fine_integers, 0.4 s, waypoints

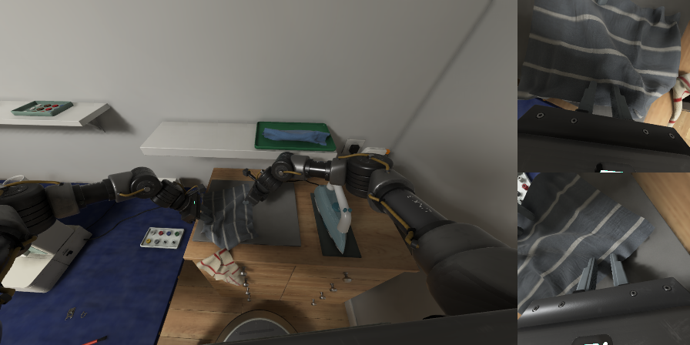R 595 4 888, 24 44 -86, 88 -48 0, 24. L 526 166 889, 7 -50 -86, -99 -13 0, 26. Base. Head -5 45. Camera 130 -7 1524, 70 -6 -71, -9 -100 0
59526,371,88849,-24105,-14307,-6510,2444,52633,16583,88869,20631,-18081,5598,2637,0,0,0,-874,7871

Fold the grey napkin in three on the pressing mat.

59542,377,88531,-24105,-14306,-6507,2144,52644,16635,88735,20632,-18098,5562,2648,5,0,0,-869,7870
